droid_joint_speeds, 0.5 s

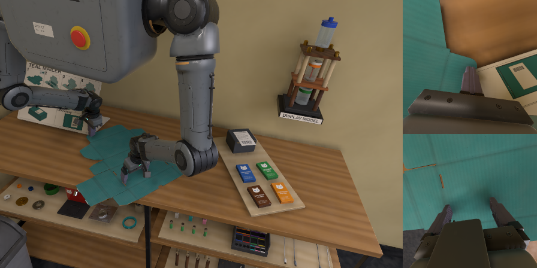R joints -14 15 -55 86 1 -49 -9, 174 8 18, 13 26 -96, 90 -44 0, 90. L joints -12 16 -9 82 -4 -66 -1, 330 346 26, 5 20 -98, 29 93 21, 0. Torso joints 680. Base. Camera -538 -465 836, 79 22 -57, 34 -94 10

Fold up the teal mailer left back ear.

[0.00, 0.00, 0.00, 0.00, 0.00, 0.00, 0.00, 0.04, 0.00, 0.00, 0.00, 0.00, 0.00, 0.00, 0.00, 1.00, 0.000, 0.000, 0.000, 0.000]
